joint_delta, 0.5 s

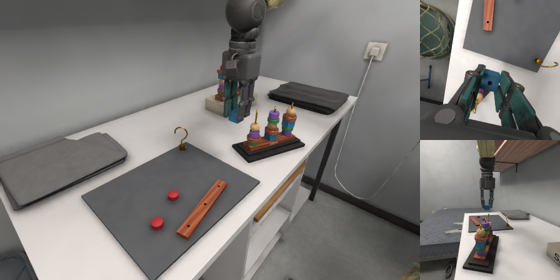R joints 130 30 43 114 -64 -57 -17, 667 -114 961, 0 1 -100, 98 -20 0, 29. Torso joints 612. Camera 457 412 1204, 41 -75 -52, -87 -49 1

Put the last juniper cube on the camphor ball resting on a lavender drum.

R568558435537516494645487 T499
